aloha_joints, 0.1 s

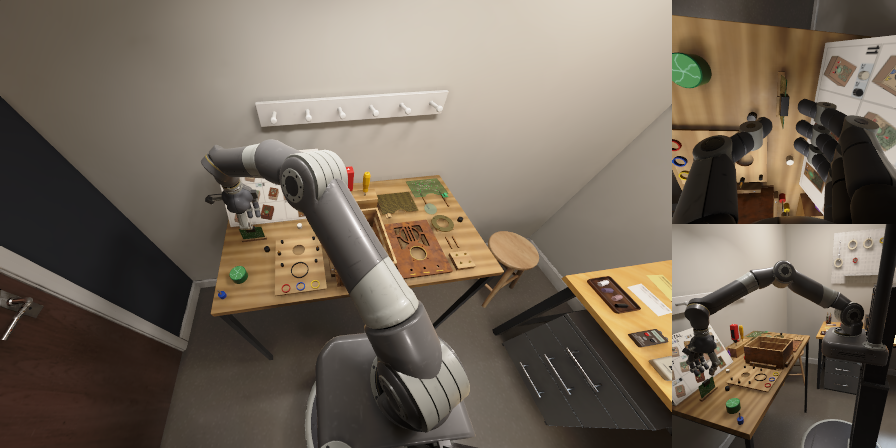R joints -25 55 23 64 -45 73 26, 638 430 130, 8 0 -100, 99 7 8, 32, tips 0 -28 176, 30 26 178, 0 27 178, -30 26 178. Torso joints 858. Base. Head -5 50. Camera 16 150 823, 63 -6 -77, -9 -100 0
[-0.443, 0.958, 0.408, 1.111, -0.785, 1.278, 0.446, 0.21, 0.000, -0.028, 0.176, 0.030, 0.026, 0.178, 0.000, 0.027, 0.178, -0.030, 0.026, 0.178, 0.858, 0.000, 0.000, 0.000, -0.093, 0.881]

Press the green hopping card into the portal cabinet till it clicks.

[-0.470, 1.001, 0.398, 1.060, -0.789, 1.285, 0.457, 0.21, 0.000, -0.029, 0.176, 0.030, 0.027, 0.178, 0.000, 0.027, 0.178, -0.030, 0.027, 0.178, 0.858, 0.000, 0.000, 0.000, -0.094, 0.881]
